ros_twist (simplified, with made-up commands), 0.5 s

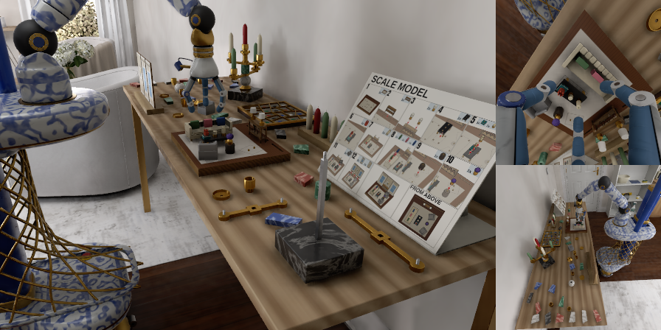R 500 -166 899, -1 0 -100, 98 20 -1, 76, tips 0 -46 147, 39 23 146, -40 23 147. Base. Camera 147 -1327 1231, 36 84 -40, 92 -39 0

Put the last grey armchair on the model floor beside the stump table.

twist: {linear: {x: 0.058, y: 0.215, z: -0.030}, angular: {x: 0.00, y: -0.01, z: 0.11}}
gripper: {position: 0.077}
thumb: {thumb_x: 0.000, thumb_y: 0.000, thumb_z: 0.000}
index: {index_x: 0.000, index_y: 0.000, index_z: 0.000}
middle: {middle_x: 0.000, middle_y: 0.000, middle_z: 0.000}
cmd_vel: {linear: {x: 0.000, y: 0.000}, angular: {z: 0.000}}
